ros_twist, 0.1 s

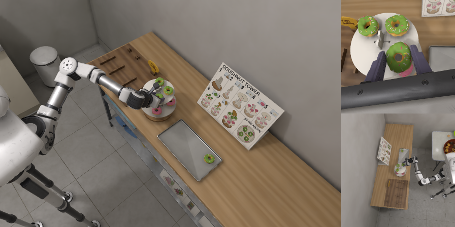R 787 -225 223, 74 6 -67, 7 -100 -1, 47. Base. Camera 200 -716 1247, 45 31 -84, 63 -77 6

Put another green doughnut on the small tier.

twist: {linear: {x: 0.008, y: 0.020, z: -0.005}, angular: {x: 0.00, y: 0.00, z: 0.00}}
gripper: {position: 0.047}
cmd_vel: {linear: {x: 0.000, y: 0.000}, angular: {z: 0.00}}
